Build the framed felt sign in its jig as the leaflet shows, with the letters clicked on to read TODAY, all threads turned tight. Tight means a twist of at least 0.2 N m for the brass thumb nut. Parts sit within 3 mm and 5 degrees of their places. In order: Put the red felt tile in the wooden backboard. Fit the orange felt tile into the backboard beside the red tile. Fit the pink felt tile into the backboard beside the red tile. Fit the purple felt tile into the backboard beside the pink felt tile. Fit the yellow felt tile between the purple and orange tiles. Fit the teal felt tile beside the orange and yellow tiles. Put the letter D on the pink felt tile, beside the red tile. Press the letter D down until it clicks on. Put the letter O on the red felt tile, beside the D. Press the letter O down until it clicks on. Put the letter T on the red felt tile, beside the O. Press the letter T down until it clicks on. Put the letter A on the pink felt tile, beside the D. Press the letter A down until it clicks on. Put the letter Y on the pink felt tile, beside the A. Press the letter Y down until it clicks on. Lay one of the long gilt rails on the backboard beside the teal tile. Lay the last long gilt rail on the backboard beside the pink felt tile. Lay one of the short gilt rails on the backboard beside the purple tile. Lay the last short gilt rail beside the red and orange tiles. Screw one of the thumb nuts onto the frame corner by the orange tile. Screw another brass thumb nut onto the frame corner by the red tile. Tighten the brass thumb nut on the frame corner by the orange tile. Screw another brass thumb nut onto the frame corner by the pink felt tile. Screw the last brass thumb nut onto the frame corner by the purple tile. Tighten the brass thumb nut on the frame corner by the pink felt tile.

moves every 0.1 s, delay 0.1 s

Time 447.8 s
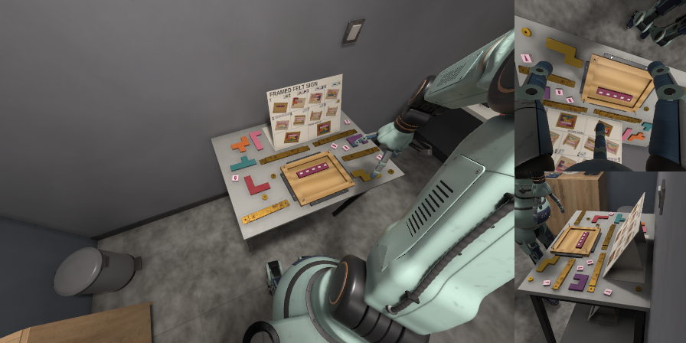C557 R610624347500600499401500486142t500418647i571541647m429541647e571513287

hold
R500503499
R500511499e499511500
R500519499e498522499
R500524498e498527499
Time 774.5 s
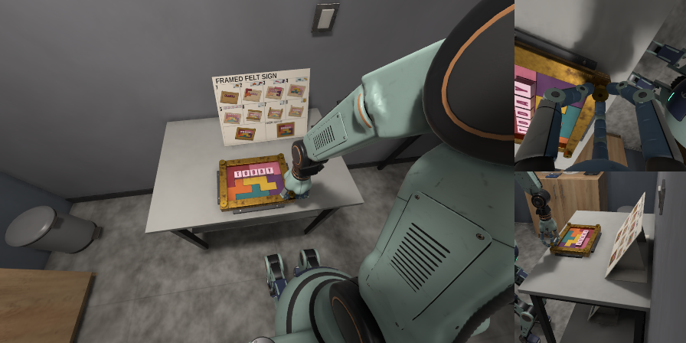C557 R535647321500600500501500400022t500481646i516510647m484509646e547510278

hold
R500500500
hold
hold
hold
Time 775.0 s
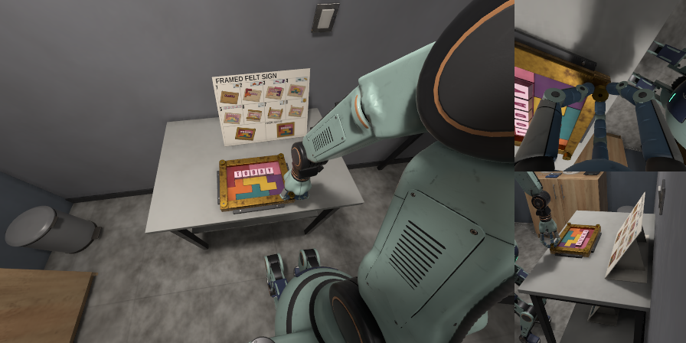C557 R535648321500600500501500400022t500481646i516510647m484509646e547510279

R500503500500506500500t500507497i490495495m510495495
R500505500500514500500i489494495
R501504500500532500500
R501502500500549500500i489495495m510494495
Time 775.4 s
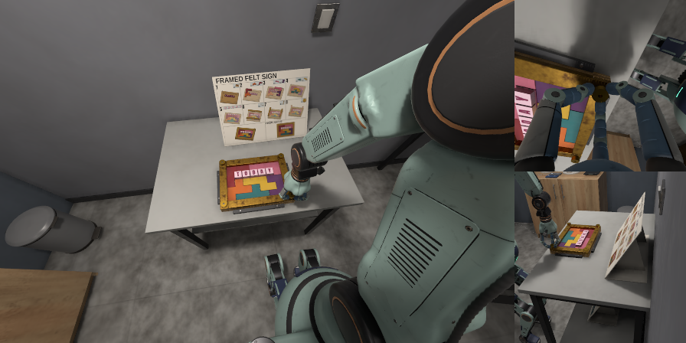C557 R535649321500600500485500401021t500482646i516509646m484510646e546510280

R500502500500557500500i489496495
R500502500499559500500
R501501500499559501500
R501501500500558500500
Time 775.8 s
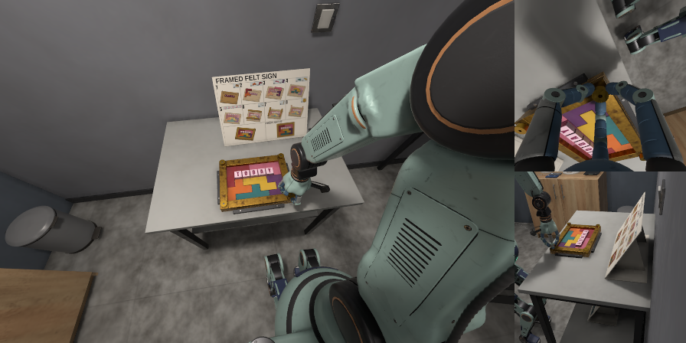C557 R535649321500600500415500447021t500482646i516509646m484510646e546510280

R500502500500558500500
R500502500500558501500
R501501500500558501500
R500501500499558500500
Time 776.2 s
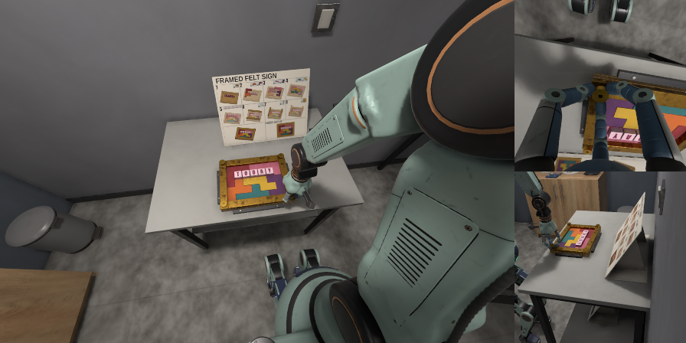C557 R535649321500600500409500542021t500482646i516509646m485510646e546510280

R500501500499558500500i488496495m509492495
R500501500500558500500
R500501500500559500500
R501501500500558501500
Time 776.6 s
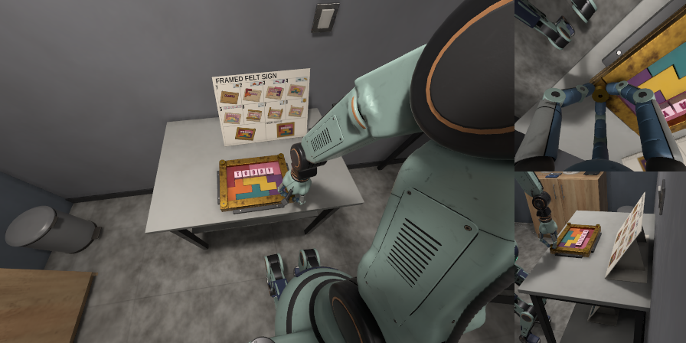C557 R535649321500600500465500593021t500482646i516509646m484509646e546510280

R501501500500558501500
R500501500500558500500
R500501500500558500500
R501501500500559500500
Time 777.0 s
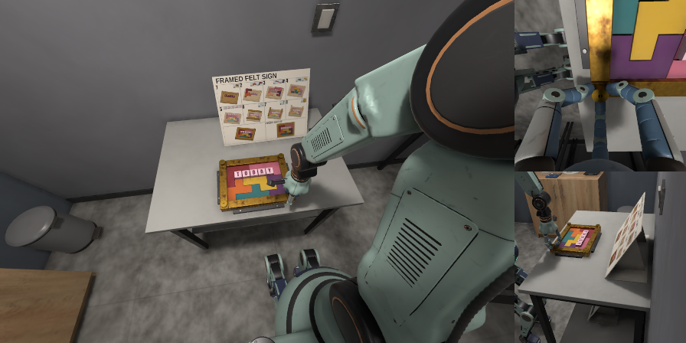C557 R535649321500600500549500587021t500482646i516509646m484509646e546510280

R501501500500559501500
R500501500500558501500
R500501500500558500500
R500501500500558500500
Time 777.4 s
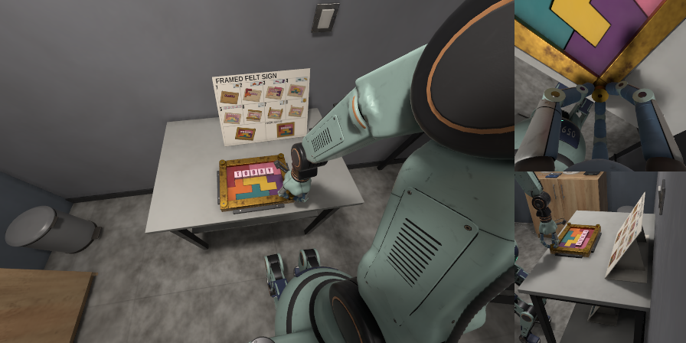C557 R535649321500600500599500517021t500481646i516509646m484509646e546510280

R500501500500558500500
R501501500500557500500
R500501500500558501500
R500501500500555501500
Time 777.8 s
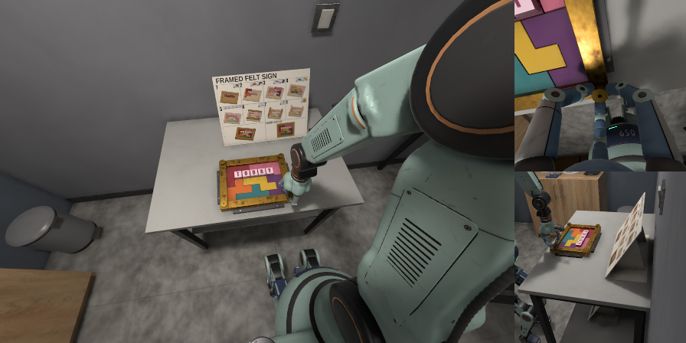C557 R535649321500600500576500435021t500481646i516509646m484509646e546510280

R500501500500534500500
hold
hold
R500501500500500500500
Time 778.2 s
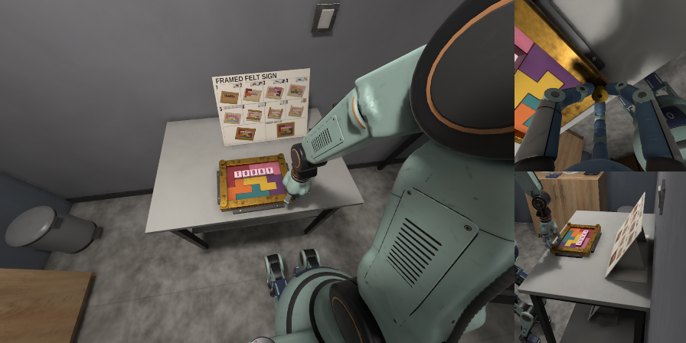C557 R535649321500600500543500410021t500481646i516509646m484509646e546510280

hold
R500501500500499500500t500505498i492498497m507495497
R500500500500494500500t500502499i497499499m502498499
R500500500500489500500t500499500i501500500m499501500
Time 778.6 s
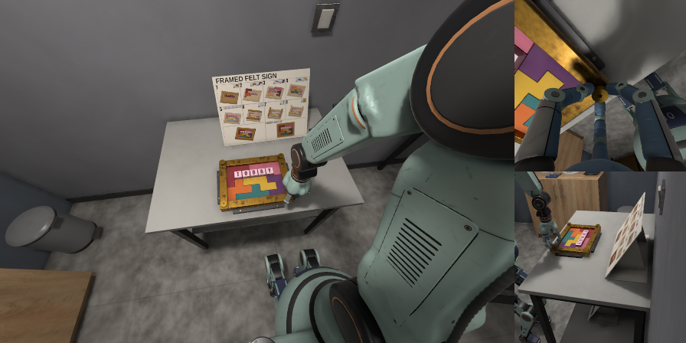C557 R535649321500600500544500410021t500481646i516509646m484509646e546510280

R500500500500487500500t500497500i503501500m498502500
R500499500500484500500
R500498500500473500500m499501500
R500498500500462500500i501501500
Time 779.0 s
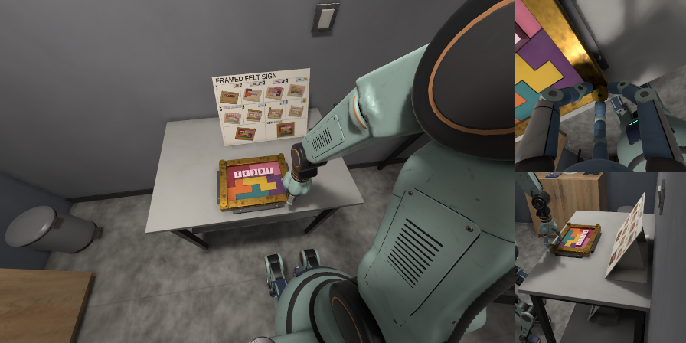C557 R535649321500600500564500423027t500478646i518510646m482510646e546510279

R500499500500454499500t500499500i501501500m499501500
R500499500500448499500i501501500m499501500
R500500500500445500500
R500500501500445500500
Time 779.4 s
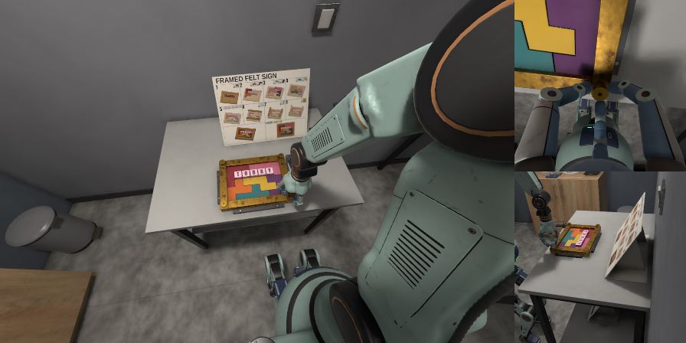C557 R535648321500600500599500485029t500477646i519511646m481511646e546510279

R500500500500445500500
R500500500500446500500m499500500
R500500500500446500500
R500500500500446500500
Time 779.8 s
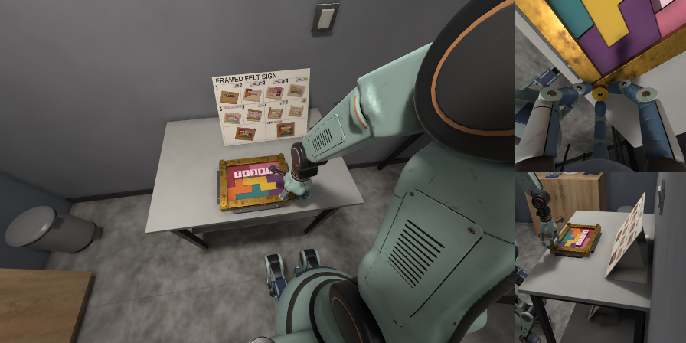C557 R535648321500600500571500570030t500477646i520511646m480511646e546510279

R500500500500445499500
R500500500500446499500
R500500500500446500500
R500500500500446500500
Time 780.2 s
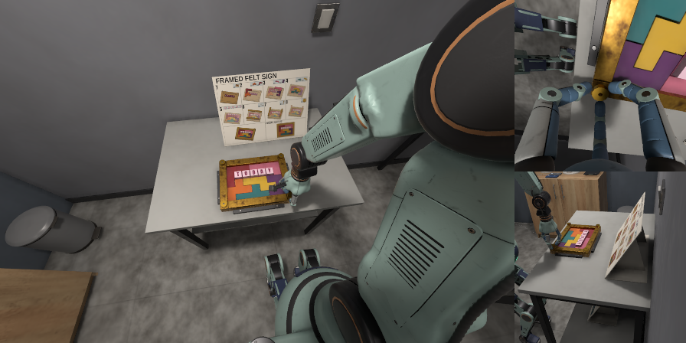C557 R535648321500600500506500600030t500477646i520511646m480511646e546510279

R500500500500445500500
R500500500500446500500
R500500500500446500500
R500500500500446499500
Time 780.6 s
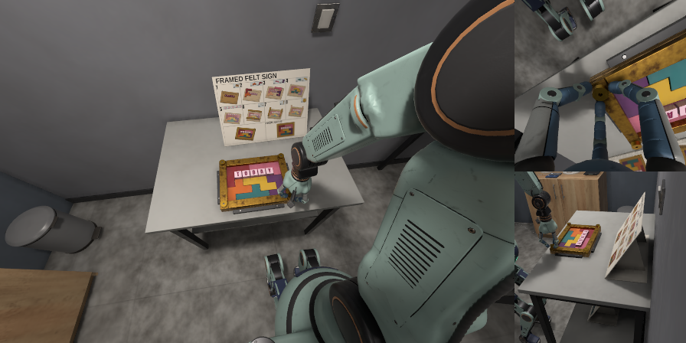C557 R535648321500600500431500572030t500477646i520511646m480511646e546510279

R500500500500445499500
R500500500500447500500
R500500500500445500500
R500500500501446500500
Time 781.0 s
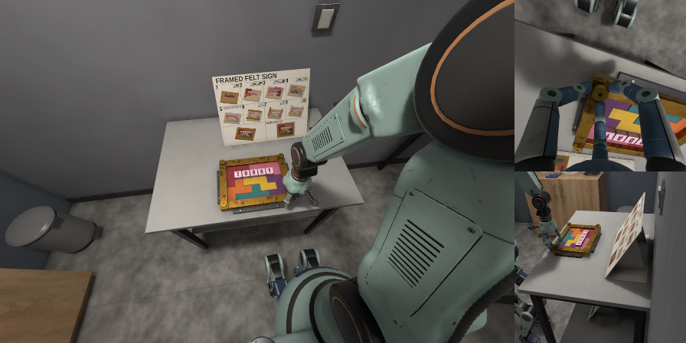C557 R535648321500600500400500497030t500477646i520511646m480511646e546510279

R500500500501445500500
R500500500500445499500
R500500500500445499500
R500500500500446500500
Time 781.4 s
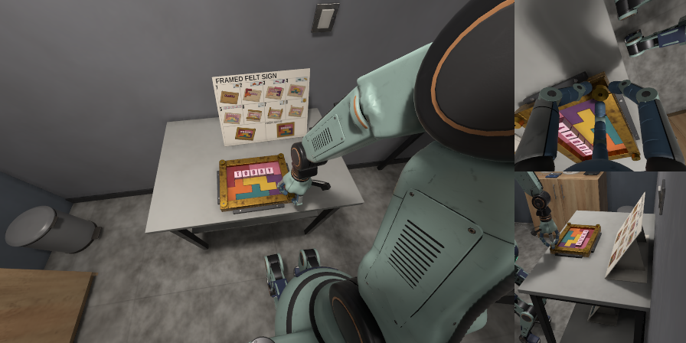C557 R535648321500600500434500424030t500477646i520511646m480511646e546510279

R500501500500445500500
R500501500500449500500
R500500500500469500500
R500500500
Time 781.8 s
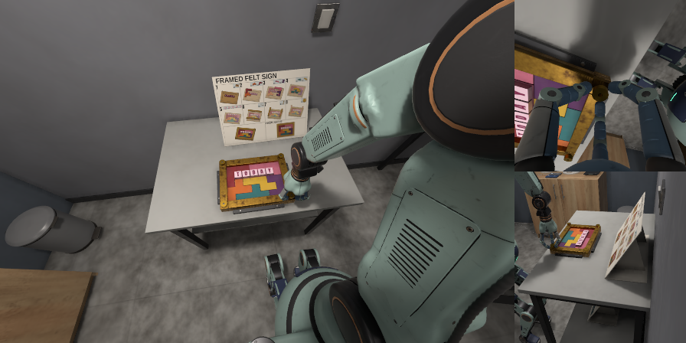C557 R535648321500600500505500400030t500477646i520511646m480511646e546510279

hold
hold
hold
R500500500500505500500t500504500i496498500m504498500
R500500500500511500500
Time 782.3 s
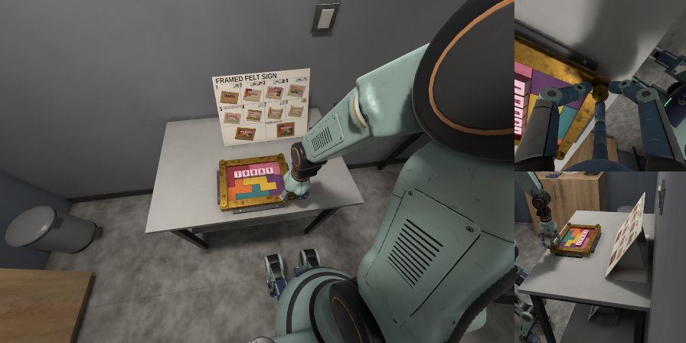C557 R535648321500600500508500400030t500477646i520511646m480511646e546510279

R500500500500513500500m504498500
R500500500500515500500t500499500i500501500m504498500
R500500500500526500500t500501500i498499499m502499499
R500500500500538500500t500504498i494496497m506497497
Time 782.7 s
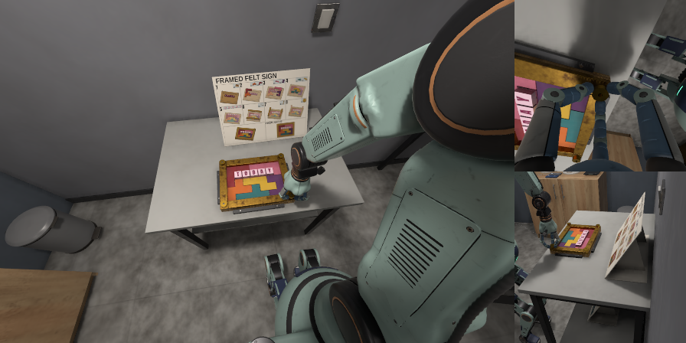C557 R535648321500600500478500403024t500480646i517510646m483510647e546510279

R500500500500547500500t500507498i491495496m508495496
R500500500500552500500i490495496m508494496
R500500500500554500500t500507497i490495495m508493495
R500500500500554500500i489495495m509493495
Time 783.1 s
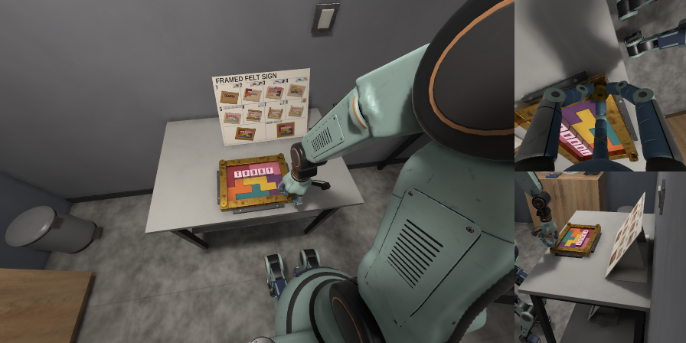C557 R535649321500600500416500446021t500481646i516509646m485510646e546510279

R500500500500554501500
R500500500500554501500t500507497
R500500500500555500500i490496495
R500500500500554500500
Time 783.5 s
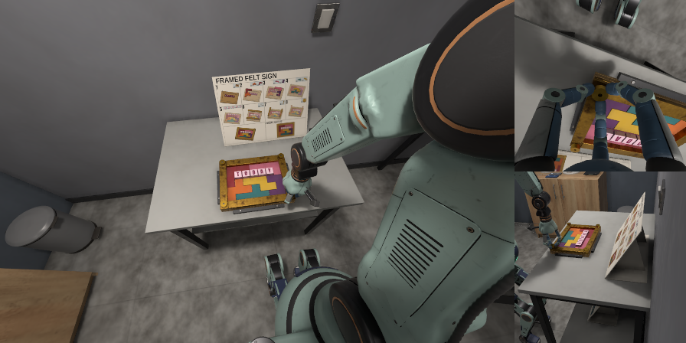C557 R535649321500600500403500525021t500481646i516509646m485510646e546510279

R500500500500554501500
R501500500500555501500
R501500500500555501500
R500500500499556501500
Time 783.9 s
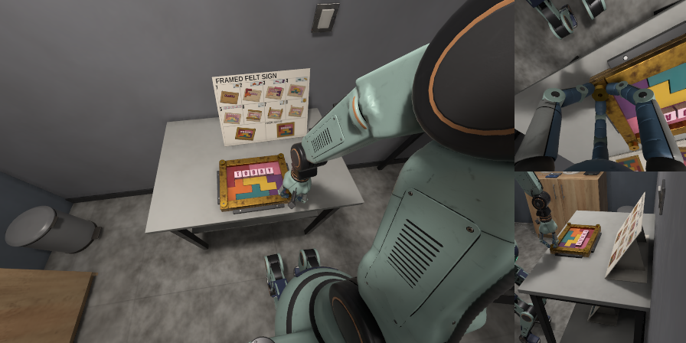C557 R535649321500600500443500582021t500482646i516509646m485510646e546510279

R500500500499555500500
R500500500500554500500
R500500500500555500500
R500500500500555501500
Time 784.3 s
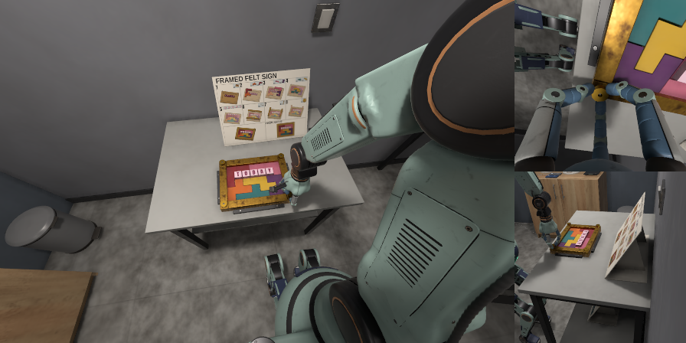C557 R535649321500600500533500594021t500482646i516509646m485510646e546510280

R500500500500554501500
R500499500500554500500
R500500500500555500500
R500500500500555500500
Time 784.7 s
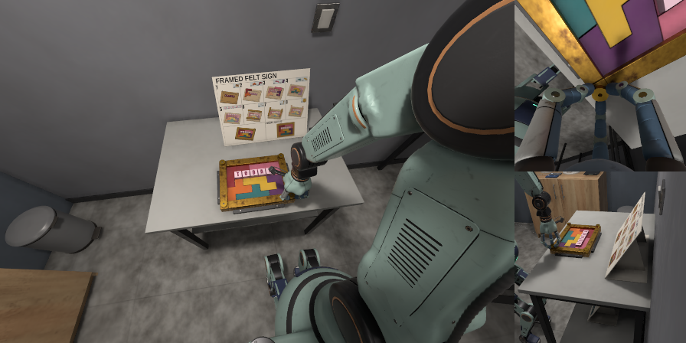C557 R535649321500600500592500540021t500482646i516509646m485510646e546510280

R500499500500555500500
R500500500500554500500
R500500500500555500500
R500499500500555500500
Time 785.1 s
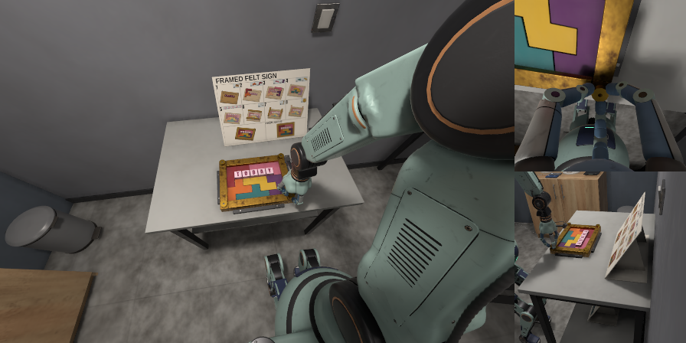C557 R535649321500600500595500469021t500482646i516509646m485510646e546510280

R500500500500555500500
R500500500500551500500
R500499500500532500500
R500499500500511500500
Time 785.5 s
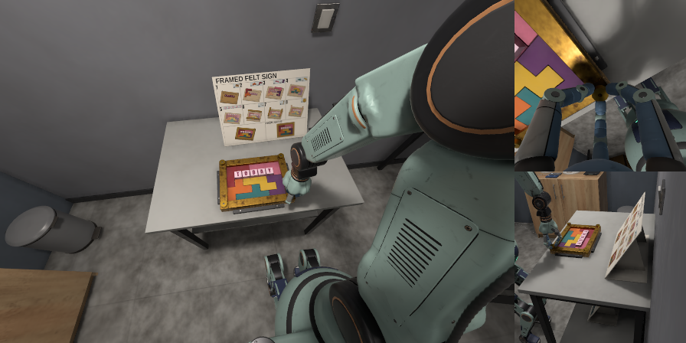C557 R535649321500600500547500412021t500482646i516509646m485510646e546510280

Rt500506497i491497496m507494496
Rt500505498i493498497m505495497
hold
R500500500
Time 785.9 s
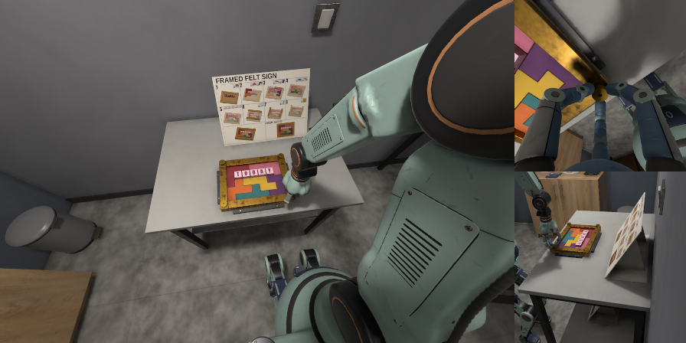C557 R535649321500600500543500410021t500481646i516510646m484509646e546510280

R500500500500497500500t500502499i497498499m503498499
R500500500500492500500t500500499i500499500m501500500
R500499500500488500500t500498500i502501500m498501500
R500499500500487500500t500498500i502501500
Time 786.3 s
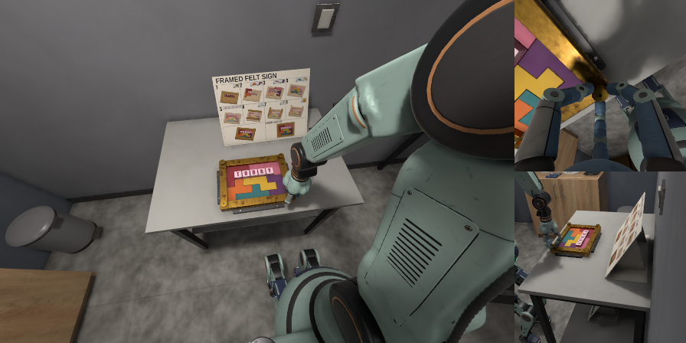C557 R535649321500600500553500415024t500480646i516510646m483510647e546510280

R500500500500480500500t500498500
R500500500500468500500t500499500m499501500
R500499500501457500500
R500499500501450500500i501500500m499501500
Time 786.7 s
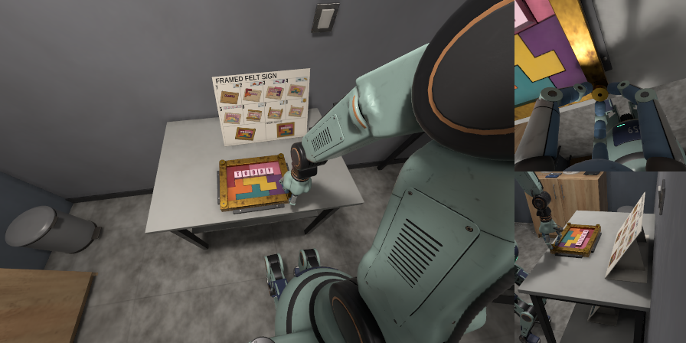C557 R535648321500600500585500448027t500478646i518511646m481511646e546510279

R500500500500447500500t500499500i502501500
R500500500500446499500m499501500
R500500500500446499500
R500500500500446500500t500499501
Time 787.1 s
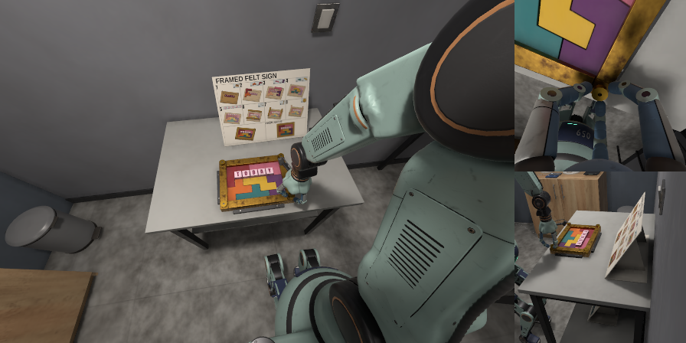C557 R535648321501600500597499526030t500478646i519512646m480512646e546510279

R500500500500445500500
R500500500500446500500
R500500500500445500500
R500500500500446499500
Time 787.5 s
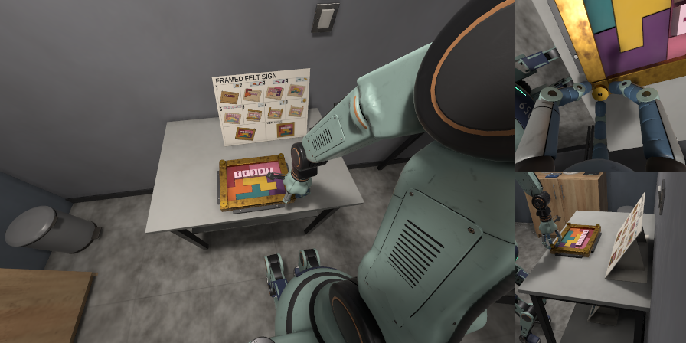C557 R535648321500600500555500584030t500477647i520512646m480512646e546510279

R500500500500445499500
R500500500500446500500
R500500500500446500500
R500500500500446499500
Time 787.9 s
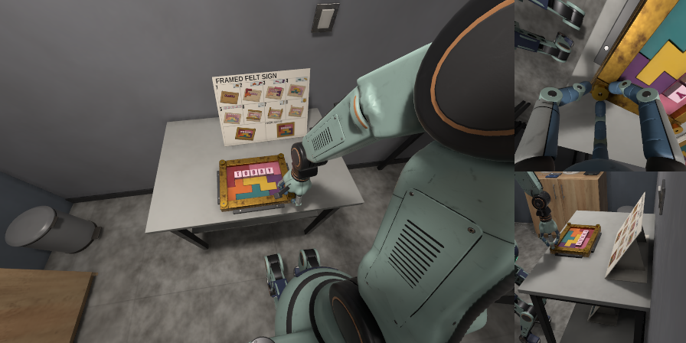C557 R535648321500600500475500597030t500477647i520512646m480512646e546510279

R500500500500445499500
R500500500500446500500
R500500500500445500500
R500500500500446499500
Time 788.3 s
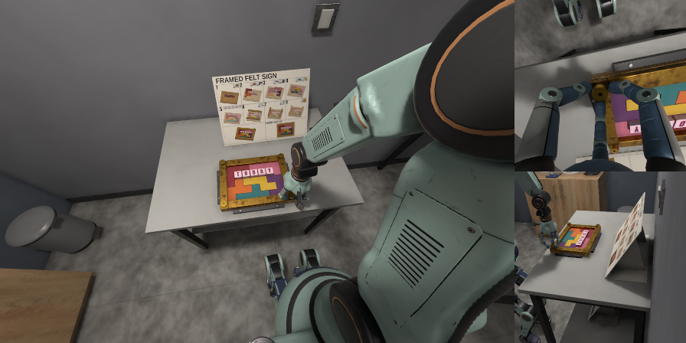C557 R535648321500600500411500546030t500477647i520512646m480512646e546510279

R500500500500446499500
R500500500500445500500
R500500500500447500500
R500500500500446500500
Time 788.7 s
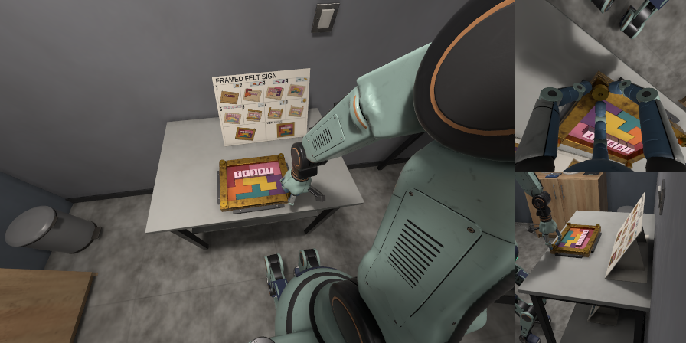C557 R535648321500600500406500467030t500477647i520512646m480512646e546510279

R500500500500445500500
R500501500501446499500
R500501500501445499500
R500500500500447500500
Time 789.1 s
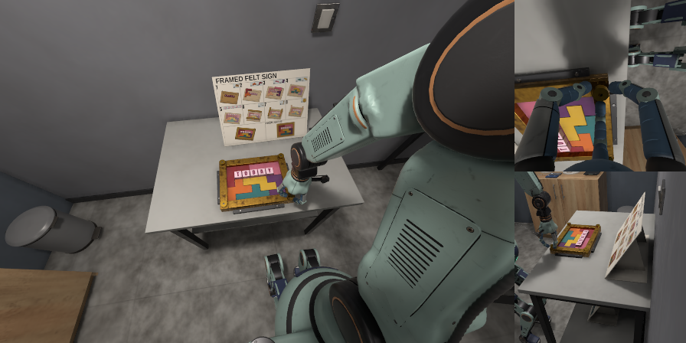C557 R535649321500600500470500405030t500477647i520512646m480512646e546510279

R500500500500457500500
R500501500500480500500
hold
hold
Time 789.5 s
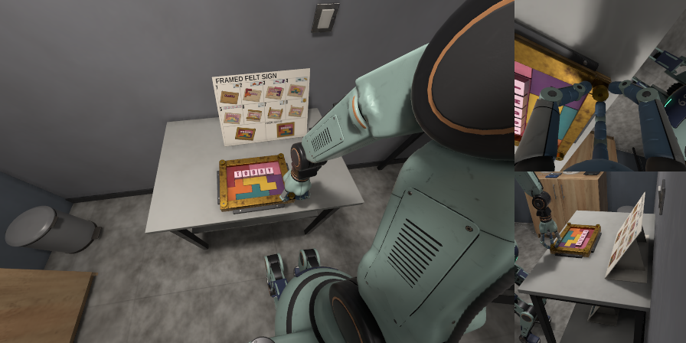C557 R535649321500600500509500400030t500477647i520512646m480512646e546510280

hold
R500500500500506500500t500505500i497498501m504497501
R500500500500512500500
R500500500500513500500t500506500i496497500m504497500
R500500500500515500500t500505500i495497500m505497500
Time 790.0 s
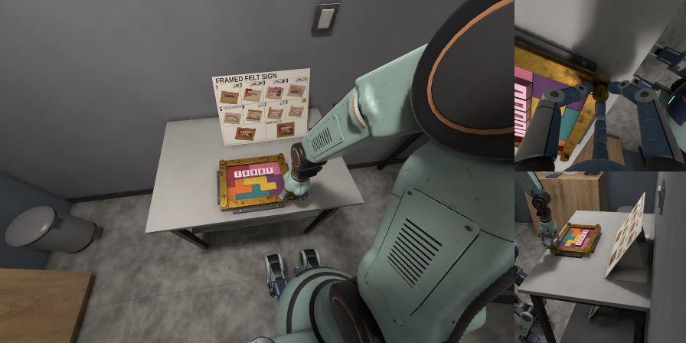C557 R535649321500600500500500400025t500480647i518511647m482510647e546510280

R500500500500526500500t500503499i496498498m504497498
R500500500500538500500t500505497i492496496m508494496
R500500500500549500500t500509495i488494493m512492493
R501500500500556500500
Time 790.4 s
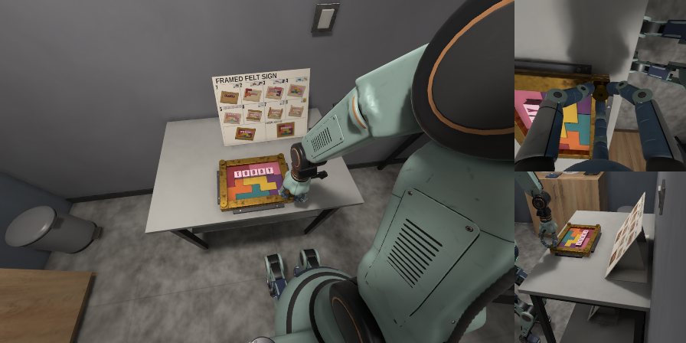C557 R535649321500600500462500407022t500482647i517509647m484510647e546510280

R501500500500558501500
R500499500500559501500
R500499500500560500500
R500499500499559500500
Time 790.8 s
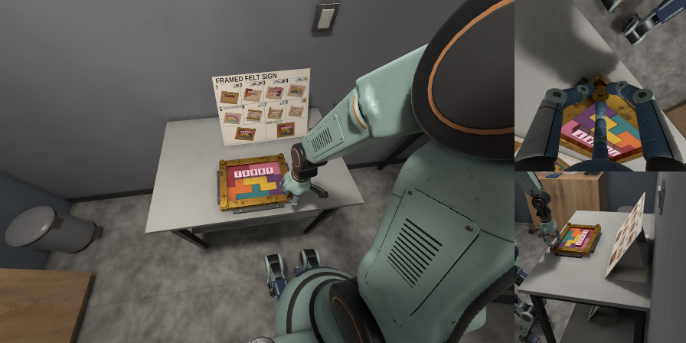C557 R535649321500600500405500469020t500482646i516509646m485509647e546510280

R500499500500559501500
R500499500500560501500
R500499500500560501500
R500499500500558500500
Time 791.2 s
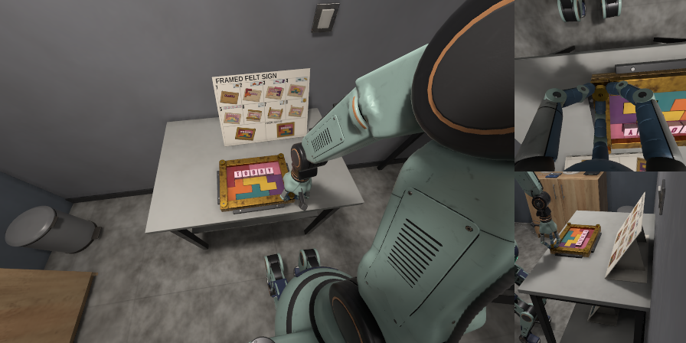C557 R535649321500600500417500556020t500482646i516509646m485509647e546510280

R500499500500559500500
R500499501500559501500
R500499501500559501500
R500499500500560501500
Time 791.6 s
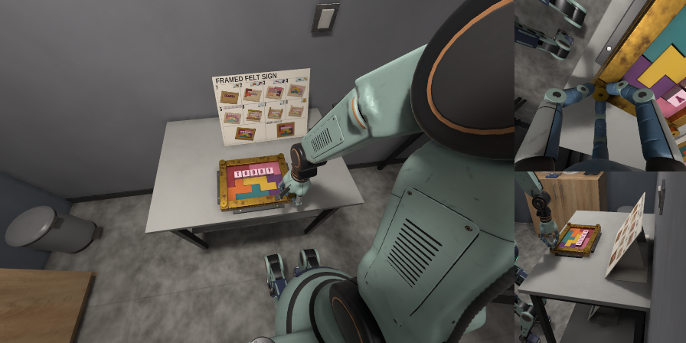C557 R535649321500600500491500600021t500482646i516509646m485509647e546510280

R500499500500558500500
R500499500500558500500
R500499500500559501500i488496495m510492494
R500499500500560501500
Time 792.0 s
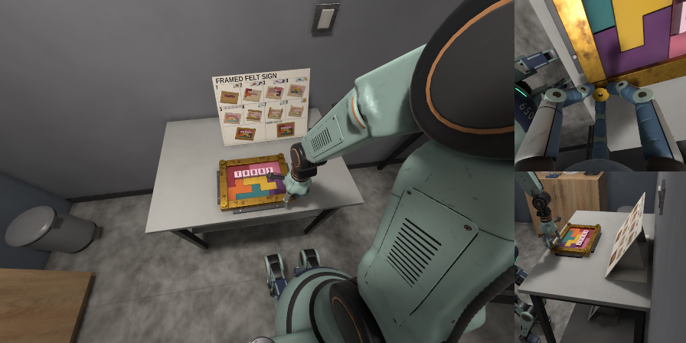C557 R535649321500600500572500569021t500482646i516509646m485509647e546510280

R500499500500559500500
R500499500500560500500
R500499500500559500500
R500499500500558501500
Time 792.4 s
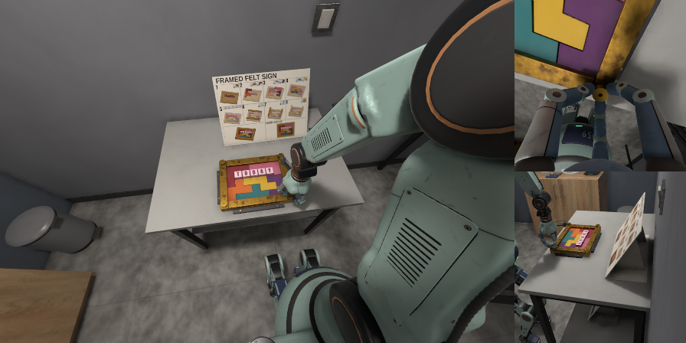C557 R535649321500600500599500486021t500482646i516510646m484509647e546510280

R500499499500559501500
R500499499500555500500
R500499500500535500500
Ri490494495m511493494
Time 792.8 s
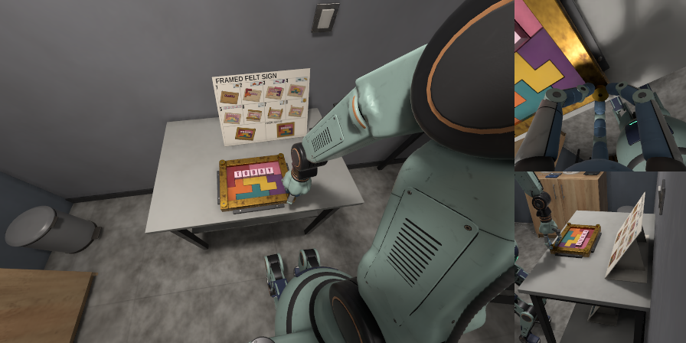C557 R535649321500600500548500412021t500482646i516510646m484509647e546510280

hold
hold
hold
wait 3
R500498500500495500500t500504498i495497498m506496497
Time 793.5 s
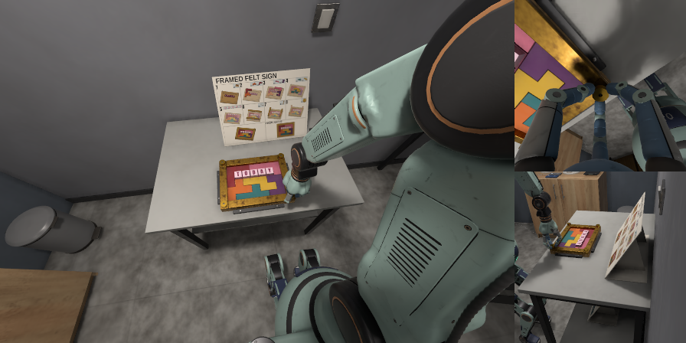C557 R535649321500600500544500410021t500482646i516509646m484509647e546510280

R500498500500489500500t500499500i499500500m501500500
R500499500500487500500t500498500i502501500m498501500
R500499500500485500500t500496500i504502500m497502500
R500499500500474499500m497502500
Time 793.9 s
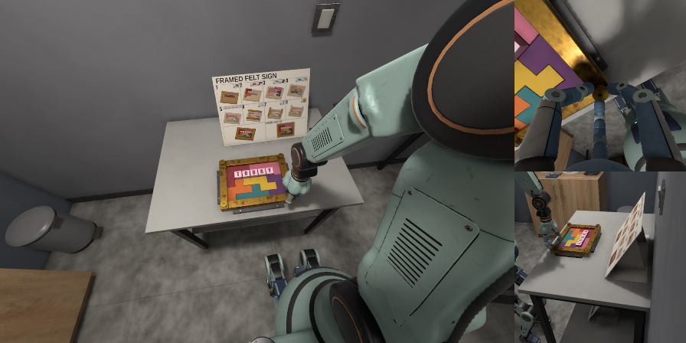C557 R535649321500600500556500417024t500480647i517511647m482509647e546510280

R500499500500461499500m498502500
R499499499500451500500t500499500
R500500499500445500500
R500500500500443500500
